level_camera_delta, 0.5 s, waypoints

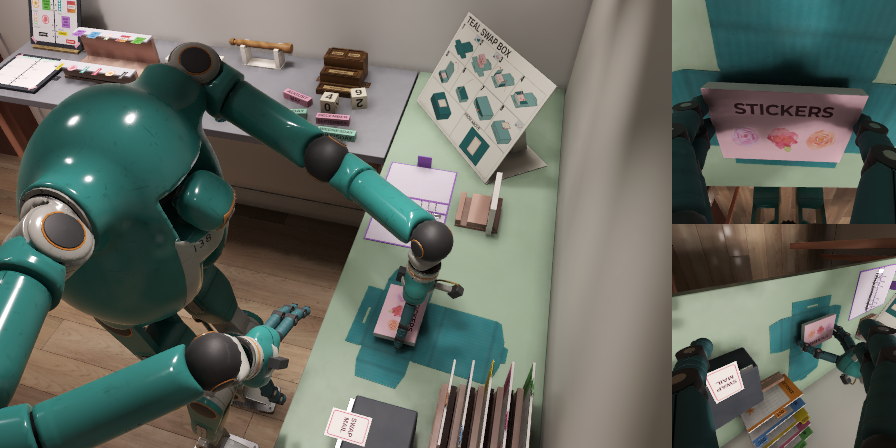R -120 811 473, 29 81 51, 23 -57 79, 126, tips 0 -75 146, 12 74 147, -12 74 147. L 98 953 642, -12 99 5, -35 0 -94, 124, tips 0 70 147, 12 -70 147, -12 -70 148. Base. Camera 989, -4 73 69, 100 5 0

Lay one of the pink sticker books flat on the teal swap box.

R500500500i500500500m500500500 L493513494502503501486t500484504i500513503m500513504 B500500500
